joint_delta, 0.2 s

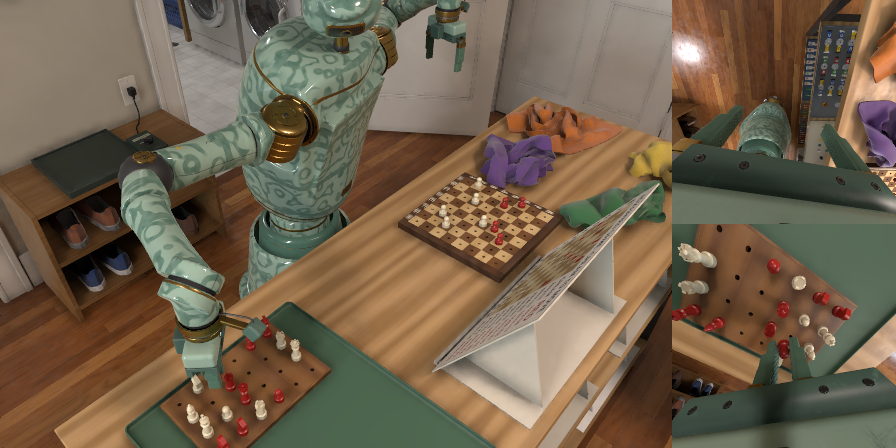R joints 84 112 -71 82 133 -106 -26, 290 -707 860, 0 0 -100, 51 -86 0, 16. L joints 125 113 -69 140 -136 161 -157, 262 428 947, 1 0 -100, 89 -46 1, 110. Torso joints 152. Base. Camera 742 -1084 1630, -38 67 -64, 88 47 -3

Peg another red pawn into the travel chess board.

R496506528597509485601484 L501500497500500498501500
